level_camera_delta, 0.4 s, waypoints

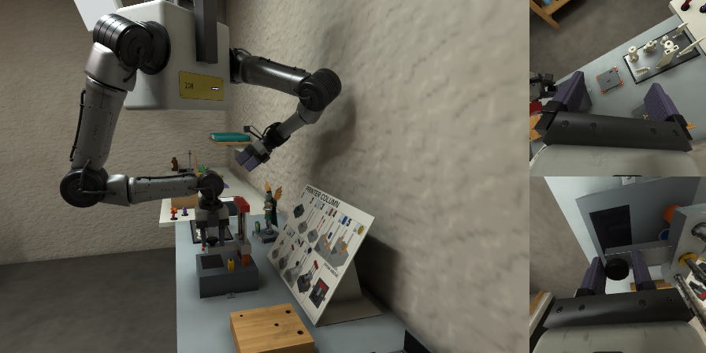R -158 366 938, 1 100 0, 96 0 27, 41. L -79 182 1271, -76 64 -5, 25 37 89, 94. Camera 505, 0 18 98, 100 0 0

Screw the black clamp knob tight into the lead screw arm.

R499500500500398500500 L500500500
